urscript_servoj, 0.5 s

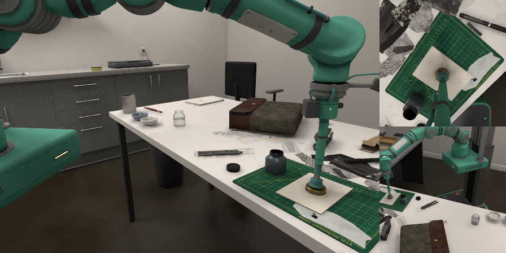R joints -16 60 11 42 -22 78 -11, 771 205 21, 0 0 -100, 8 -100 0, 40. Torso joints 509. Camera 598 -353 326, -20 94 -29, 98 20 -3
servoj([-0.2804, 1.0500, 0.1953, 0.7386, -0.3874, 1.3679, -0.1852])
rq_move(0)
set_torso([0.509])

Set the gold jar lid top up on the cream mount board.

servoj([-0.2803, 0.8394, 0.2138, 0.8850, -0.4089, 1.4261, -0.2067])
